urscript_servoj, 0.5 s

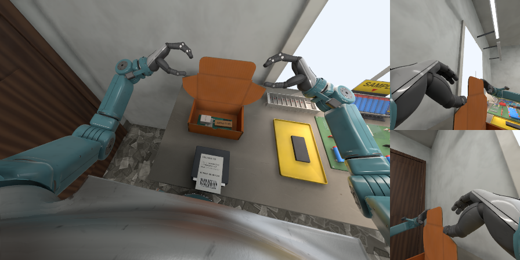R joints 47 34 -27 73 143 -59 -45, 571 -149 1026, -10 96 -25, 67 25 70, 46, tips 15 17 125, 21 77 125, 4 77 125. L joints 42 22 -9 75 121 -65 -36, 570 133 1024, -9 -96 -26, -67 25 -70, 46, tips 15 -16 124, 21 -77 125, 4 -78 125. Torso joints 266. Base. Camera 150 14 1304, 50 10 -86, 20 -98 0
servoj([0.8145, 0.5937, -0.4641, 1.2705, 2.4890, -1.0284, -0.7935]) # right
rq_move(134) # right
set_thumb([0.015, 0.017, 0.125]) # right
set_index([0.021, 0.077, 0.125]) # right
set_middle([0.004, 0.077, 0.125]) # right
servoj([0.7285, 0.3834, -0.1573, 1.3113, 2.1176, -1.1372, -0.6266]) # left
rq_move(133) # left
set_thumb([0.015, -0.016, 0.124]) # left
set_index([0.021, -0.077, 0.125]) # left
set_middle([0.004, -0.078, 0.125]) # left
set_torso([0.266])
set_base([0.000, 0.000, 0.0000])

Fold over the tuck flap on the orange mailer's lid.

servoj([0.8099, 0.5627, -0.4804, 1.3091, 2.4592, -0.9737, -0.7818]) # right
servoj([0.7223, 0.3502, -0.1814, 1.3440, 2.0859, -1.0919, -0.6141]) # left
set_index([0.021, -0.078, 0.125]) # left
